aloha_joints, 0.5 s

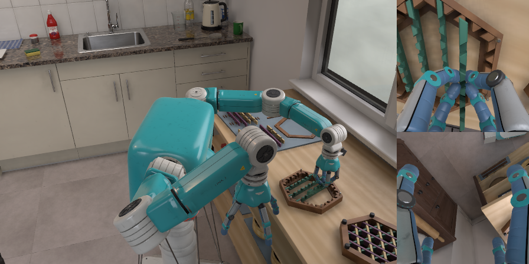R joints 167 108 -126 110 120 -115 -1, 303 -445 344, 0 0 -100, 83 56 0, 126, tips 0 -73 123, 72 0 123, 0 72 123, -72 0 123. L joints 97 23 -82 54 -81 84 49, 583 66 79, 0 -2 -100, 100 -1 0, 9, tips 0 11 122, 11 0 123, 0 -12 122, -11 0 122. Torso joints 316. Base. Camera 293 -1094 974, -14 85 -51, 99 15 -3
[1.689, 0.407, -1.433, 0.937, -1.417, 1.466, 0.850, 0.07, 0.000, 0.011, 0.122, 0.011, 0.000, 0.123, 0.000, -0.012, 0.122, -0.011, 0.000, 0.122, 2.910, 1.887, -2.204, 1.927, 2.097, -2.009, -0.012, 1.00, 0.000, -0.073, 0.123, 0.072, 0.000, 0.123, 0.000, 0.072, 0.123, -0.072, 0.000, 0.123, 0.316, 0.000, 0.000, 0.000]

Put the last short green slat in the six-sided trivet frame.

[1.660, 0.361, -1.447, 0.884, -1.437, 1.429, 0.829, 0.00, 0.000, -0.001, 0.116, -0.008, -0.001, 0.112, -0.002, 0.003, 0.114, 0.003, -0.001, 0.115, 2.910, 1.887, -2.204, 1.926, 2.098, -2.009, -0.012, 1.00, 0.000, -0.073, 0.123, 0.072, 0.000, 0.123, 0.000, 0.072, 0.123, -0.072, 0.000, 0.123, 0.316, 0.000, 0.000, 0.000]
